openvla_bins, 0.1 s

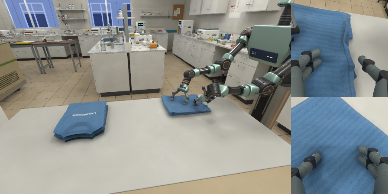R 264 35 1149, -38 93 2, -81 -34 48, 80, tips 0 -49 145, 12 48 147, -12 48 147. L 433 41 1089, 6 35 94, 98 -18 0, 80, tips 0 49 146, 12 -48 147, -12 -47 147. Base. Camera 1412, -1 -88 -48

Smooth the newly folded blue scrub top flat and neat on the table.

128 128 128 128 128 128 159 128 128 128 128 128 128 128 128 128 129 128 128 128 128 128 162 128 128 128 128 128 128 128 128 128 128 128 128
